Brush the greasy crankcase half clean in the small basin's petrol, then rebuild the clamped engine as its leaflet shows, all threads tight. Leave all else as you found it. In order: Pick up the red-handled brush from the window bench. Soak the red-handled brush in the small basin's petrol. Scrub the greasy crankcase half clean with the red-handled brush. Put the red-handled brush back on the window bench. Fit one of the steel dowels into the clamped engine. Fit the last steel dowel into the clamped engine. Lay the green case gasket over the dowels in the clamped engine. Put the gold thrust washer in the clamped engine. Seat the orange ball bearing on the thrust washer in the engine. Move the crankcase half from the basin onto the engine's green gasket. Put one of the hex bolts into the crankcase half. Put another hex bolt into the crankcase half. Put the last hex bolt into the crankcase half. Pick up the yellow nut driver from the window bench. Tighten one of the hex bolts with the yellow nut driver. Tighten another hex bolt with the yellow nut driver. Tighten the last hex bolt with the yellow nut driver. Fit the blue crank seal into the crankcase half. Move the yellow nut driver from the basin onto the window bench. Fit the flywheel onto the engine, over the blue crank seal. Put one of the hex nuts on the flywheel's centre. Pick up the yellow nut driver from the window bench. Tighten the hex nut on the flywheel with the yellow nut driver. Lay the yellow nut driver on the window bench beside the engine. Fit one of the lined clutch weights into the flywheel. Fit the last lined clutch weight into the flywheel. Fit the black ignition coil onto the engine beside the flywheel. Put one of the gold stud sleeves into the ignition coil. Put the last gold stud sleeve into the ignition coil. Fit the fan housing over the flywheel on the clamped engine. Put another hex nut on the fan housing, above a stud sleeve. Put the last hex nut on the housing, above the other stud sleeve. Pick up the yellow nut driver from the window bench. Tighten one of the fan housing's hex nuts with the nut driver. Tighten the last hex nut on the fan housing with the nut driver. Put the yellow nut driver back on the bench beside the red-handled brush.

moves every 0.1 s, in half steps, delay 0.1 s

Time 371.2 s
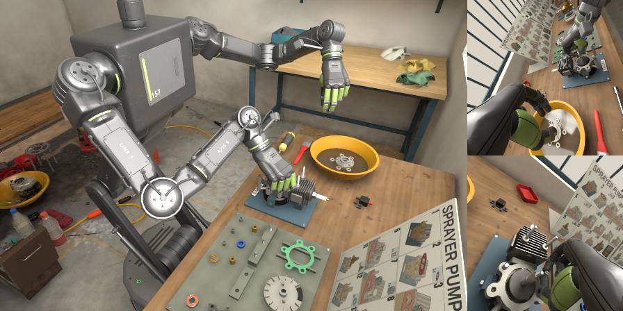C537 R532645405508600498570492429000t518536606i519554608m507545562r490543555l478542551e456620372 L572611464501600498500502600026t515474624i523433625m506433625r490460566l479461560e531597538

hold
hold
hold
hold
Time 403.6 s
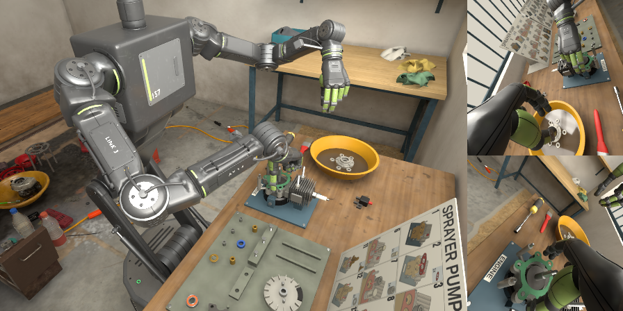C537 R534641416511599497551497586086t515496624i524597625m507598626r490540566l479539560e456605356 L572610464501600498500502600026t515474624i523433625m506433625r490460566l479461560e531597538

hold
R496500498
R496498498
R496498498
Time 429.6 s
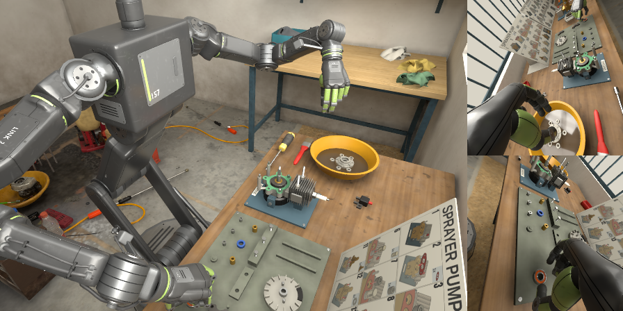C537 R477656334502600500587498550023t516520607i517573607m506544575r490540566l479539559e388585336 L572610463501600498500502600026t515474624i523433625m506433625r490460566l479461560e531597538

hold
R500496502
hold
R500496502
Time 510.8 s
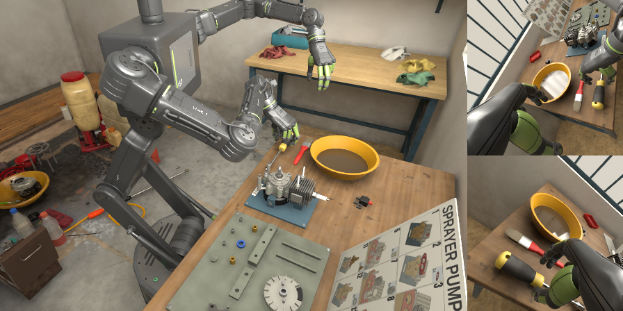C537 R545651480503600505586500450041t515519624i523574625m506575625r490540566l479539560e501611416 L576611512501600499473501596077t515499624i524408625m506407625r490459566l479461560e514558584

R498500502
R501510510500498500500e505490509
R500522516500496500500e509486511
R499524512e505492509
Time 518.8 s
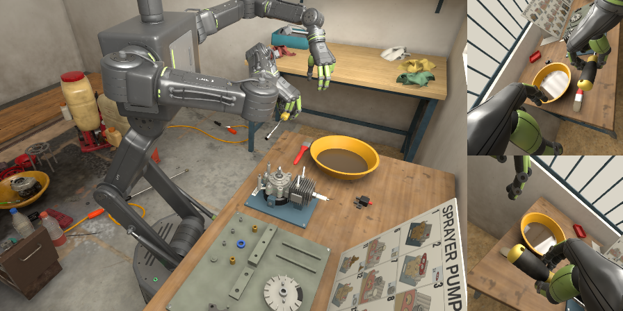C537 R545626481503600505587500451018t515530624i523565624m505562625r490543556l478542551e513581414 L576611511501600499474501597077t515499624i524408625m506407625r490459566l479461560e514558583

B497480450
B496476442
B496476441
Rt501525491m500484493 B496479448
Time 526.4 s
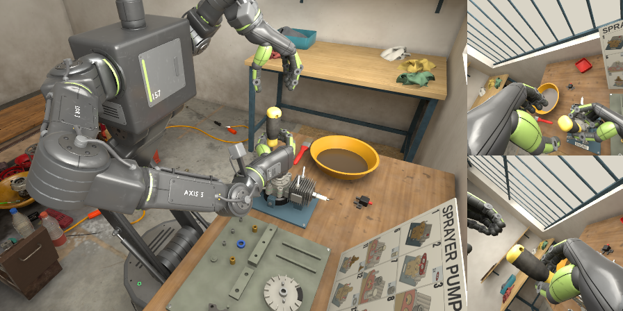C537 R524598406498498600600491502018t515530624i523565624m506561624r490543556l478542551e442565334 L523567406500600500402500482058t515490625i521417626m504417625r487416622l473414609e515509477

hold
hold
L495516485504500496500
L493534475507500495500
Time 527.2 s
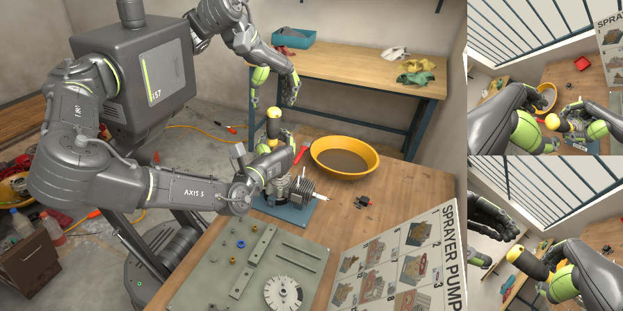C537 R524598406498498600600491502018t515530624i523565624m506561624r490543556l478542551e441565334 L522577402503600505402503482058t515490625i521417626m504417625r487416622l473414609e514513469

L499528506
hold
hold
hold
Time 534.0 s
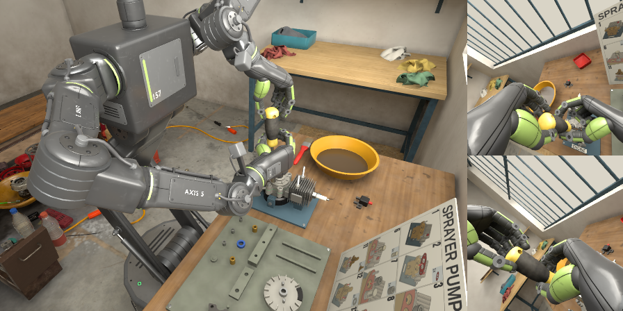C537 R524599407498499600600491502017t513529624i523563623m507560624r490543556l478542551e441565334 L523584404504600505402504482026t515476625i521431626m504440627r487447622l472442609e518516469

Lt500494499i500501500m500505498r500496499l500499500
Lt501478494i499509497m500508495l500496500
Rt507527490 Lt503462486i499517494m501512493r500496500
Lt505456480i499520493m502518491
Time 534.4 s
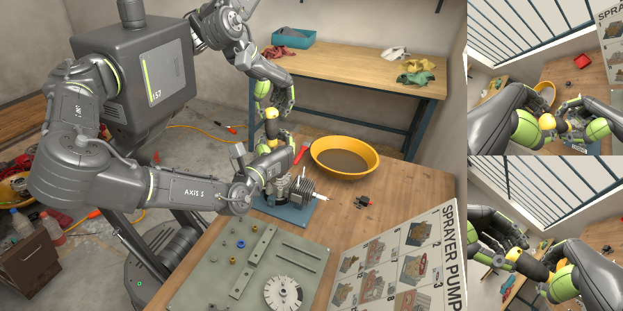C537 R524599407498499600600491502017t514529624i523562623m507560624r490543556l478542551e441565334 L523583404504600505402505482022t516474625i521434625m503440627r487445621l472443609e518516469

Lt505460481m502522489
Li499520492
L496502502t503463482i499521492m500525488
hold
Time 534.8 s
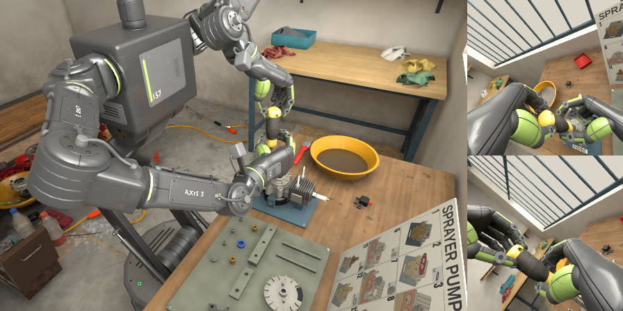C537 R524599406498499600600491502017t515529624i523563623m507559623r490543556l478542551e441565334 L523583404504600505402505482019t517469624i520435625m506436628r488444622l472442609e518516469

hold
Rt502514496i499495499m499493497
Rt500499501i500499500m500499500
Rt501497500i500502499m500501499
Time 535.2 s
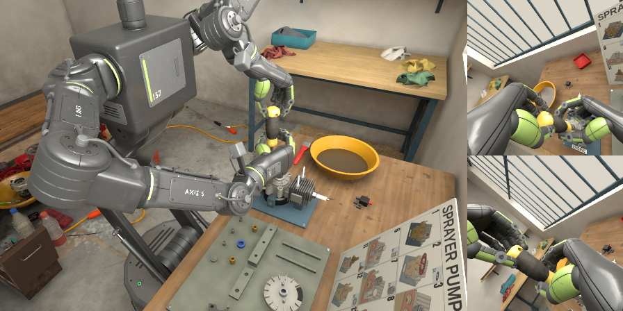C537 R524599407498499600600491502017t515529624i523563624m507560624r490543556l478542551e441565334 L523583404504600505402505483017t515469624i520435624m498438628r487445621l472442609e518516469

Rt501494500i500504500m500505500 Lt501467484m507525487
Rt500488500i500513501m500514501r500499502l500499501 Lt498475489i500514495m507523488
Rt500489500i500513502m500515502r500496504l501498505 Lt496480492i500511496m506522488
Ri500507501m499511501r500499505l500499504
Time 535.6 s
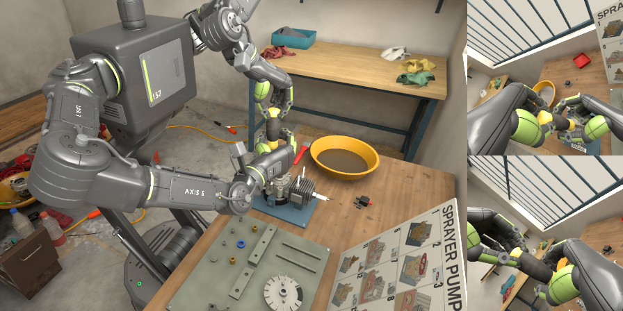C537 R524598407498498600600491502029t515523624i523569624m507566624r490543556l478541551e441565334 L522584404503600505402504483012t519465623i520438624m499438628r487444621l472442609e518517469

Rt500497500r500499503l501498504 Lt495479492
R498498504i501500500m499502500r500501505l501499504 Lt498476491i499508498
Ri500501500l501499504 Lt502474490i499505499
Ri500501500 Lt506473490i499503500
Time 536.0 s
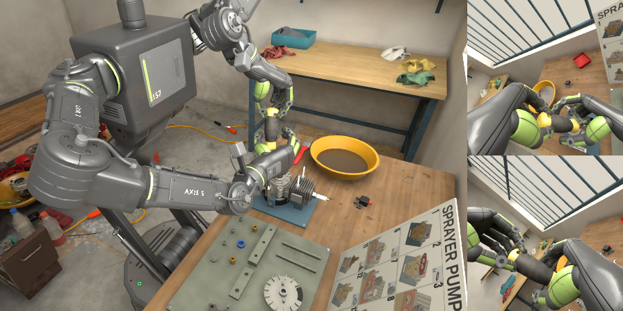C537 R524598407498498600600491502045t515516624i524576625m506576625r490541562l479539557e441565334 L522584404503600505402504482015t511470624i521443622m508437629r488444622l472442609e518517469

Rr500500502
Lt507473490i499503499
Rr500499501
Rr500499501 Lt507473490m497524487
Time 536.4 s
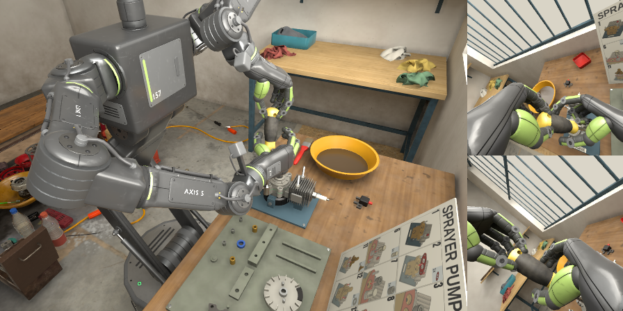C537 R524598407498498600600491502046t515516624i524577625m506577625r490541565l479539559e441565334 L522584404503600505402504482015t512470624i521442623m508436629r488444622l472442609e518517469

hold
hold
R499498506 Lt498476491i499509497m507526487r500503500l500504500
R499498508
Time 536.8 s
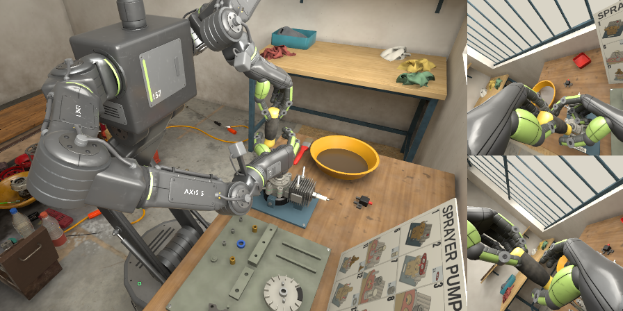C537 R524598407498498600600491502046t515516624i524577625m506577625r490540566l479539559e441565334 L522584404503600505402504482010t521464623i521441624m498438628r487445621l472442609e518517469

R499498506 Lt495476490i500510496m506527485
hold
Lt495477491i499507498m504529484
R498498500
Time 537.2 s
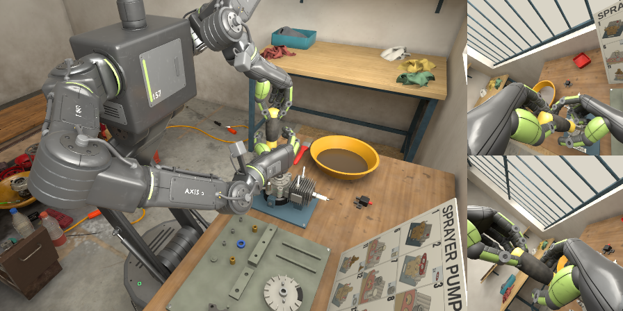C537 R524598407498498600600491502046t515516624i524577625m506577625r490540566l479539559e442565334 L522584404503600505402504482011t520465624i522443623m502437630r487447621l472446609e518517469

R500498480
R501498456498500500500e486502495
R499502434480498496500e477492492
R496508423459494492500e479474494 Lt496476490i499505498m504530483
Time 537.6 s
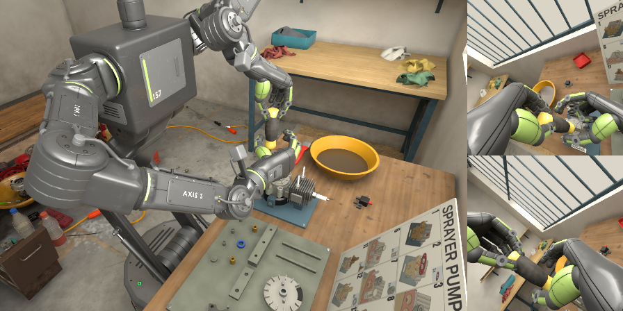C537 R524598402498499600600491502046t515516624i524577625m506577625r490540566l479539559e440565333 L522584404503600504402504482011t518466624i521443624m502437630r487447621l472446609e518517469

R496510437445490488500e482468496
R494512459439488486500e486468499
R495510469438490480500e490462501
R495514471438490478500e492460503
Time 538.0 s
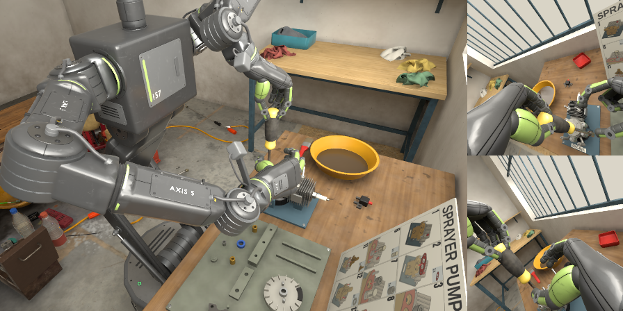C537 R523603388493537593598485513046t515516624i524577625m506577625r490540566l479539559e435559332 L522584404503600505402504482011t517466624i521444624m502437630r487447621l472446609e518516469

R493514473440488476500e486472501 Lt495476490m504531482
R491514473440488474500e482474500
R491514473441490470500e480474500
R491514475445490468500e474484497
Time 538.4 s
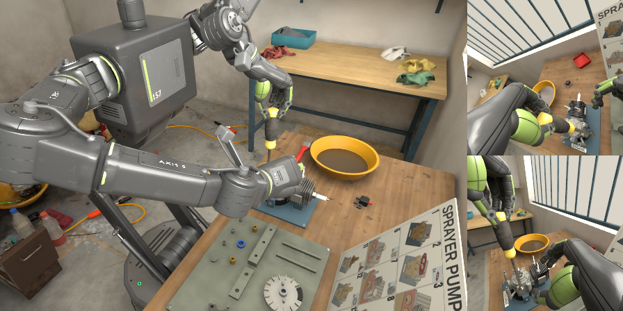C537 R522608380498575566593477529046t515516624i524577625m506577625r490540566l479539559e431552332 L522584404503600504402504482011t516467624i521444623m502437630r487447621l472446609e518517469

R490516479451490471500e470496495
R490514481456492473500e478496498
R495506489474494481500 Li499503499
hold
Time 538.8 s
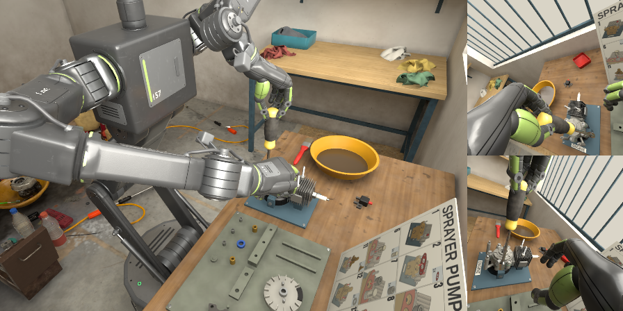C537 R521613373515593534584470545046t515516624i524577625m506577625r490540566l479539559e425549331 L522584404503600505402504482012t516467624i521444623m502437630r487447621l472446609e518517469

hold
hold
R500496504
R501494506500500498500
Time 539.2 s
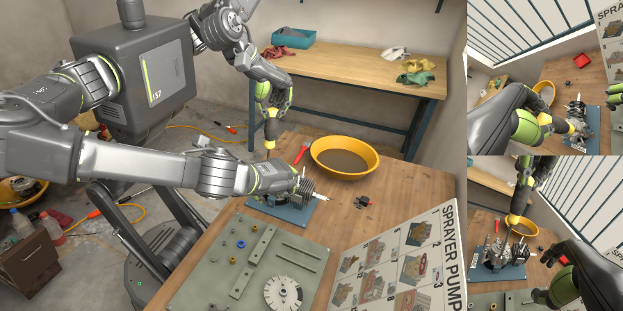C537 R521613372517594531583470547046t515516624i524577625m506577625r490540566l479539559e425549331 L522584404503600505402504482012t515467624i521444623m502437630r487447621l472446609e518517469

R507488511503500492500
R514484516503498488500
R520478518504498484500e506512499
R524474521506500481500e506512499
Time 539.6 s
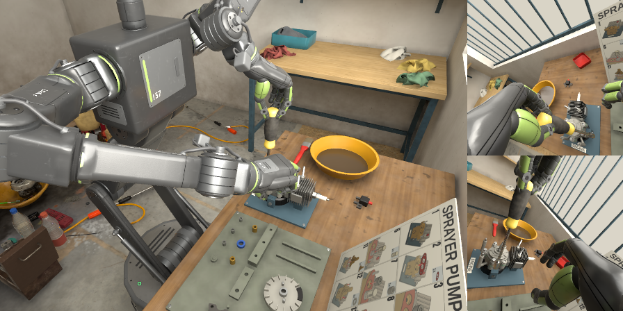C537 R523611374521592532581465547046t515516624i524577625m506577625r490540566l479539559e425551331 L522584404503600504402504482012t515467624i521444623m502437630r487447621l472446609e518517469

R526470521506500479500e502520496
R530464519505502474500e504524496
R533460515505504472500e502526496
R533460511505506472500e502530496 Lt497476491i499502500
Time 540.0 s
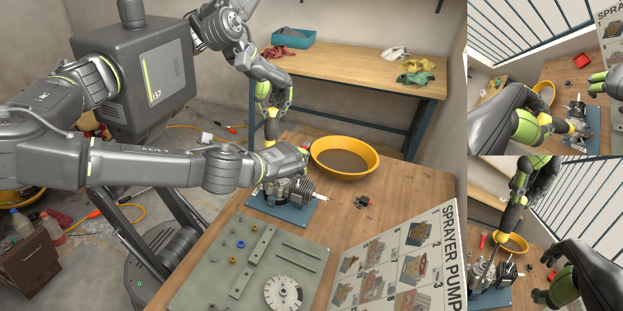C537 R530605378537586536574450545046t515516624i524577625m506577625r490540566l479539559e426554331 L522584404503600504402504482012t515467624i521444623m502437630r487447621l472446609e518517469

R534458505505510472500e500534496
R532458499505514472500e498538496
R531462493502516476500e502534498
R527466487498518480500e498534498 Lt499474490i500500499
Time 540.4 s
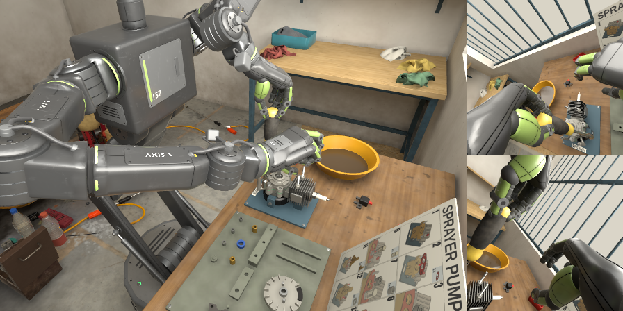C537 R538595379556574536564433538046t515516624i524577625m506577625r490540566l479539559e426560330 L522584404503600505402504482012t514468624i521445624m502437630r487447621l472446609e518516469

R522472482498520482500e496540498 Le500502498
R519474476497520486500
R513486471495518491500
R507492471492516495500e490540501
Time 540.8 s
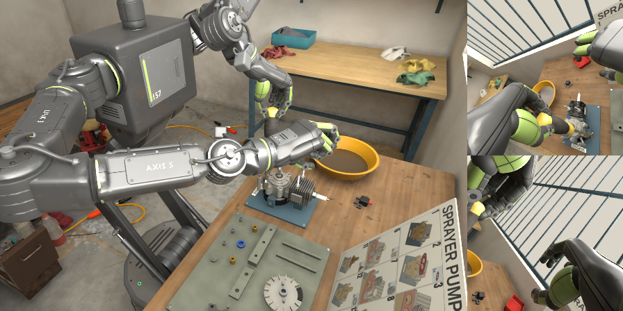C537 R544588374570566526560425529046t515516624i524577625m506577625r490540566l479539559e425568329 L522584404503600504402504482012t514468624i521445623m502437630r487447621l472446609e518517469

R501498474492514501500e488540501
R492504477491512505500e490540503
R488508483491506507500e488534503 Li499499500m503530482
R483512488491502509500e486530503
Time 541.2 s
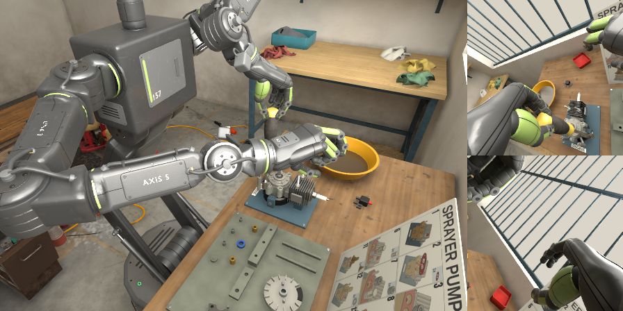C537 R545588366573567514563426526046t515516624i524577625m506577625r490540566l479539559e423576330 L522584404503600505402504482012t514468624i521445623m502437630r487447621l472446609e518517469

R480522496492498515500e491536505
R479538508495494526500e505546511
R480548516501490532500e515546514 Lt501474490i500499501
R478548520502490534500e517542514
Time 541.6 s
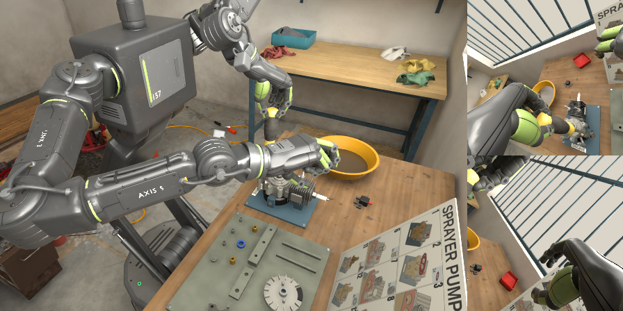C537 R541594364563576512571436529046t515516624i524577625m506577625r490540566l479539559e421585331 L522584404503600505402504482012t513468624i521445623m503436630r487447621l472446609e518517469

R471544523503488532500e513540513
R466538523505486531500e512542515
R464530520505486527500e510540517
R462526518506486523500e508536517
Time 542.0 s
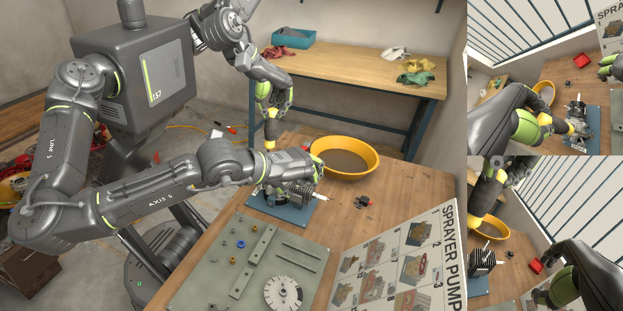C537 R534605368541589519582454535046t515516624i524577625m506577625r490540566l479539559e424594334 L523584404503600505402504482012t514468624i521445623m503436630r487447621l472446609e518517469

R464522516506486521500e507530515
R468520515504486519500e507526513
R473514513505488515500e505522511
R475510509505490511500e503518508 Lt502474490m503530483
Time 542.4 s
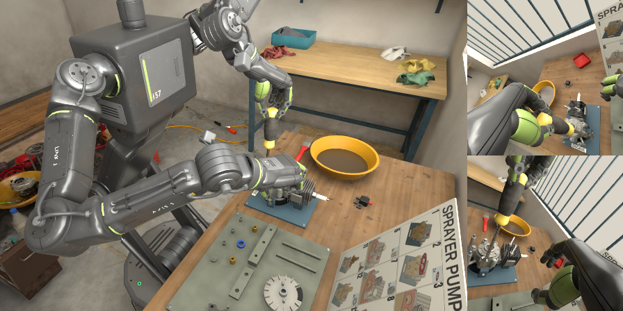C537 R526611372525593526584466543046t515516624i524577625m506577625r490540566l479539559e425601337 L522584404503600505402504482012t514468624i521445623m503436630r487447621l472446609e518517469

R481506508503492506500e501514508
R487502507502494504500e503508506
hold
hold
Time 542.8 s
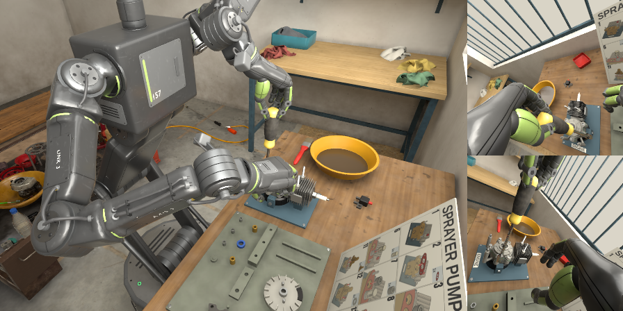C537 R521613373518594530583469547046t515516624i524577625m506577625r490540566l479539559e425604339 L522584404503600504402504482011t517466624i521444624m501437629r487447621l472446609e518516469

Lt497476490i499501500
hold
hold
R501492512514506516500t500499500i500501500m500502500
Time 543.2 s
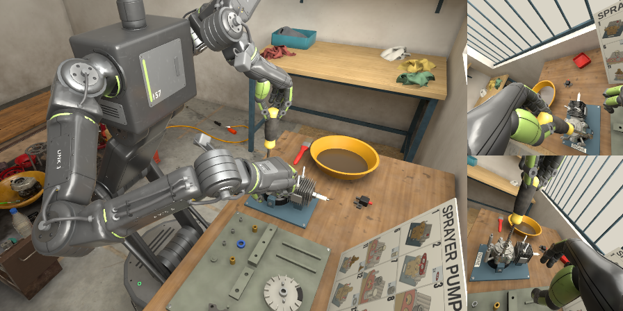C537 R521614373517594530583470547046t515516624i524577625m506577625r490540566l479539559e425604339 L522584404503600505402504482011t517466624i521443624m501437629r487447621l472446609e518517469

R502486520533512530500
R504482524543514535500m500501500
R505482527545516535500 Lt496476490
R503482528549516533500
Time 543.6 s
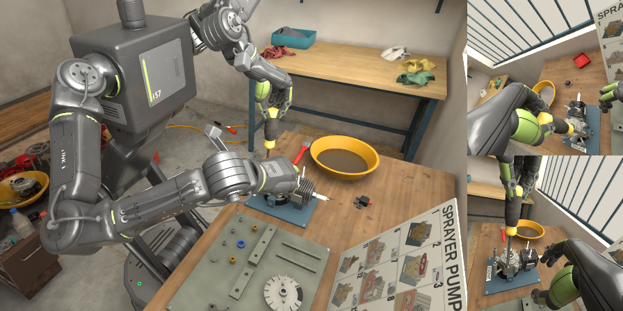C537 R521611377503587549590476536048t515515624i524578625m506579625r490540566l479539559e429604340 L522584404503600505402504482011t517466624i521443624m501437629r487447621l472446609e518517469

R501484528551516531500
R501486528551516529500
R501486528551516527500
R499486530554516526500
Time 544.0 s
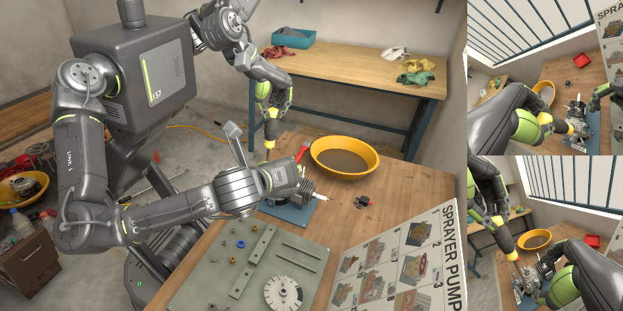C537 R522607384492561579598490518048t515515624i524578625m506578625r490540566l479539559e431608343 L522584404503600505402504482011t517466624i521443624m501437630r487447621l472446609e518517469

R499488532554516522500
R499488528551514517500
R499490526543512514500
R498494516525508509500
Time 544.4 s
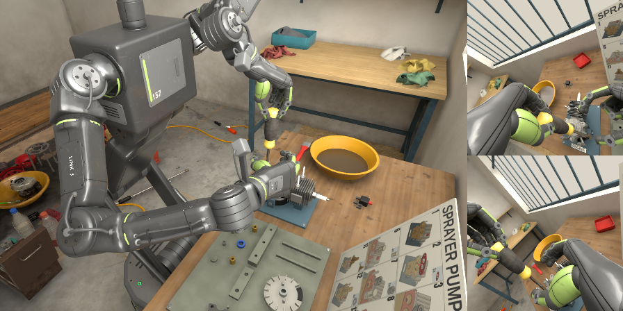C537 R522603390495523597600502505048t515515624i524578625m506578625r490540566l479539559e427616347 L522584404503600505402504482011t517466624i521443624m501437630r487447621l472446609e518516469

hold
hold
hold
R502498520502500498500 Lt495476490
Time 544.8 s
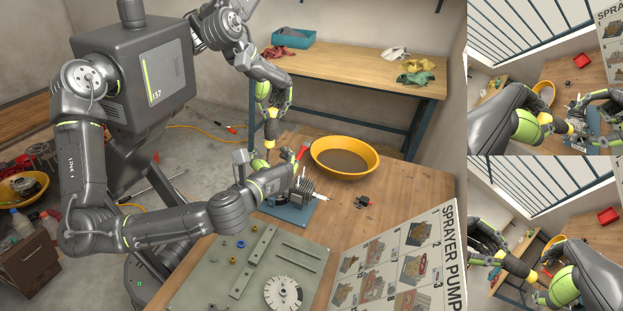C537 R522602391497511599600506502048t515515624i524578625m506578625r490540566l479539559e426618349 L522584404503600504402504482011t517466624i521443624m501437630r487447621l472446609e518517469

R502498536504500498500
R502498542506500499500
R502500540506500499500
R502500538506500499500
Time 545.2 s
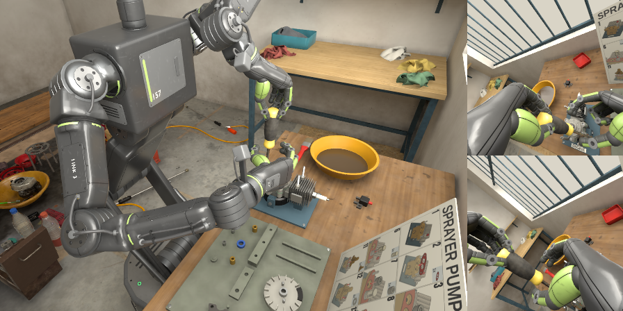C537 R522602397497508600600505502048t515515624i524578625m506578625r490540566l479539559e426620351 L522584404503600505402504482011t516466624i521443624m501436630r487447621l472446609e518517469

R502500534506500499500
R500498520504500498500
R499498508
hold
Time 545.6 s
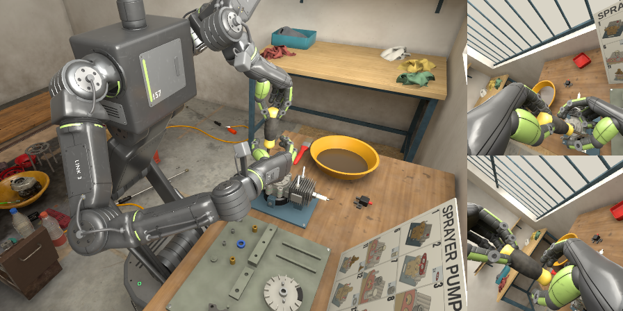C537 R523602403497504600600504503048t515515624i524578625m506578625r490540566l479539559e427623354 L522584404503600504402504482011t516466624i521443624m501436630r487447621l472446609e518517469

hold
Rt500506500i500495500m500495500
hold
Rt500505500i500495500m500495500
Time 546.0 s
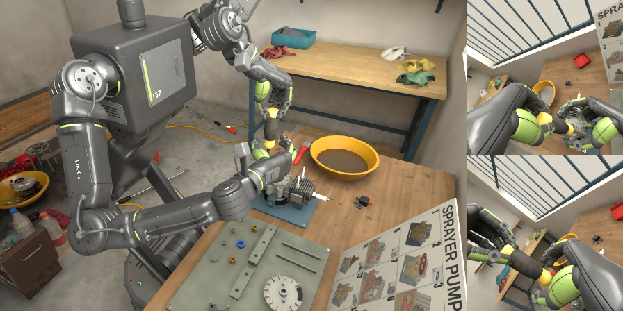C537 R523603403497504600600503503046t515516625i524577625m506577625r490540566l479539559e427623354 L522584404503600505402504482011t516466624i521443624m501436630r487447621l472446609e518517469

Rt500504500i500495500m500495500
Rt500504500i500496500m500495500
Rt500504500i500496500m500495500
Rt500505500i500496500m500495500
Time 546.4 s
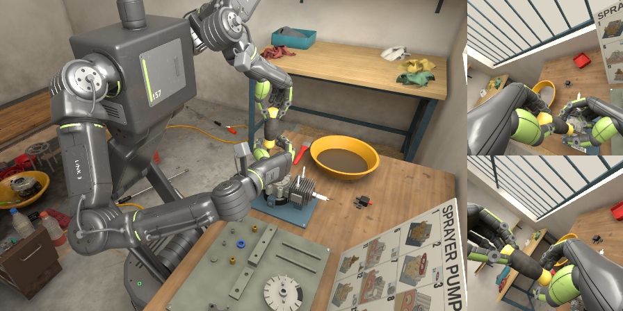C537 R523602403497504600600503503032t515523625i524570625m506570625r490540566l479539559e427623354 L522584404503600505402504482011t516466624i521443624m501436630r487447621l472446609e518517469

Rt500505500i500496500m500495500
Rt500505500i500496500m500495500
Rt500500499i500495500m501500500
Rt500506499i500498500m500498499
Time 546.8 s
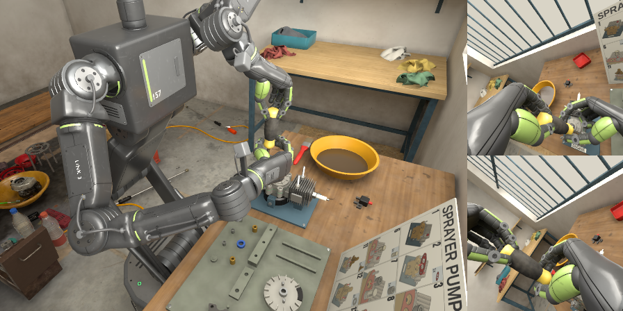C537 R523602403497504600600503503024t515526625i524566625m506565626r490540566l479539559e427623354 L522584404503600505402504482011t516466624i521443624m501436630r487447621l472446609e518517469

Rt501517495i499494498m500493497r500500498l500501498
Rt502527491i498489496m499488495r500500497l500500497
Rt503529489i498487495m499486494r500500497l501500497
Rr500500497l501501497
